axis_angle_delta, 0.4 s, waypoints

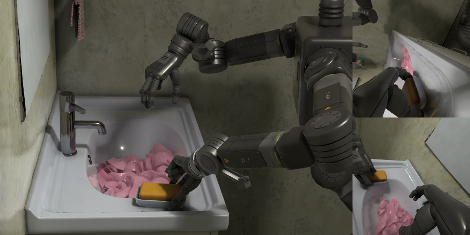R 446 69 182, 1 1 -100, 70 72 2, 74, tips 15 2 124, 24 91 125, 6 91 125, -10 40 66, -21 39 60. L 381 288 17, 56 3 -83, -7 100 0, 75, tips 16 -2 125, 24 -91 125, 7 -93 125, -10 -40 60, -21 -40 55. Camera 248 1580 735, 10 -93 -36, -99 -12 4

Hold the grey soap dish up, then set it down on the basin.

right gripper: 7.4; thumb: 0.0 0.1 0.0; index: 0.0 0.0 0.0; middle: 0.0 0.0 0.0; ring: 0.0 0.0 0.0; little: 0.0 -0.1 0.0
left position: 0.6 0.0 1.3; gripper: 6.0; thumb: 0.1 -2.8 -0.2; index: -0.1 1.2 0.1; middle: 0.0 1.5 -0.2; ring: 0.0 -0.1 -0.3; little: 0.0 0.0 -0.2
